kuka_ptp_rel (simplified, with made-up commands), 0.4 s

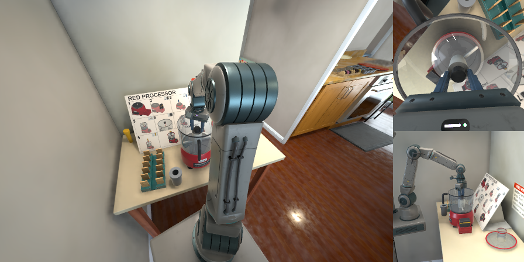R joints 37 10 18 108 -3 61 -150, 467 -150 231, 3 -1 -100, 73 68 2, 43. Torso joints 553. Base. Camera -3 110 684, 66 -36 -66, -48 -88 0

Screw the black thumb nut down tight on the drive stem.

PTP_REL {A1 0.09, A2 0.07, A3 0.10, A4 -0.07, A5 -0.03, A6 0.04, A7 -1.79}
GRIP(24.8)
